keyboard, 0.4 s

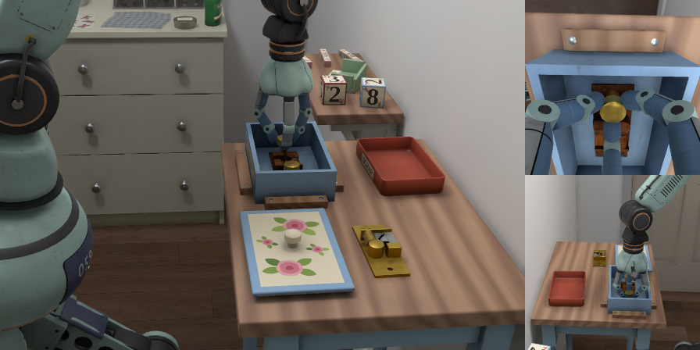R 49 495 1077, 1 100 -1, 92 -1 -39, 20, tips 0 -17 146, 16 9 146, -16 9 146. Base. Camera 541, 1 47 88, 100 -2 0

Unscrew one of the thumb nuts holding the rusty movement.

> q12 z9 thumb 0 -11 3 index 13 8 5 middle -13 6 5
